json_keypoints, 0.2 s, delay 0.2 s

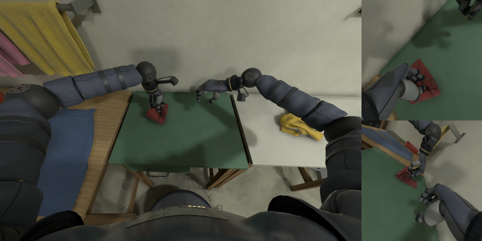R 568 -145 892, 11 29 -95, 33 89 31, 31, tips 15 24 124, 21 70 125, 4 70 125, -12 70 122, -28 72 110. L 545 79 855, -43 8 -90, -88 17 44, 1, tips 14 -45 121, 24 -60 125, 4 -61 126, -13 -55 122, -28 -56 109. Base. Head -3 54. Camera 123 -4 1343, 59 -4 -81, -6 -100 0
{"right": {"points": [554.9, -179.9, 1006.1, 559.5, -167.9, 884.1, 576.1, -122.6, 899.7], "thumb": [14.8, 24.2, 124.0], "index": [20.9, 69.8, 125.4], "middle": [4.0, 69.9, 125.2], "ring": [-12.4, 70.0, 121.9], "little": [-28.0, 71.8, 109.5]}, "left": {"points": [597.0, 69.2, 963.2, 536.1, 80.8, 859.9, 554.2, 77.3, 850.9], "thumb": [14.3, -44.9, 121.1], "index": [23.6, -59.7, 125.3], "middle": [3.9, -61.2, 125.6], "ring": [-12.9, -54.8, 122.0], "little": [-27.8, -55.8, 109.2]}, "base": [0.0, 0.0, 0.000], "head": [-0.060, 0.942]}

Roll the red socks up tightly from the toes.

{"right": {"points": [555.0, -180.1, 1006.0, 559.5, -168.1, 883.9, 576.2, -122.6, 899.7], "thumb": [14.9, 24.5, 124.0], "index": [20.8, 69.9, 125.4], "middle": [4.0, 69.6, 125.1], "ring": [-12.4, 69.8, 121.9], "little": [-27.9, 71.7, 109.5]}, "left": {"points": [657.5, 71.1, 923.6, 568.8, 80.1, 842.7, 583.4, 78.6, 829.0], "thumb": [21.7, -78.8, 99.2], "index": [19.4, -34.4, 113.4], "middle": [4.8, -45.9, 118.7], "ring": [-12.7, -54.1, 121.3], "little": [-27.8, -56.0, 109.2]}, "head": [-0.057, 0.939]}
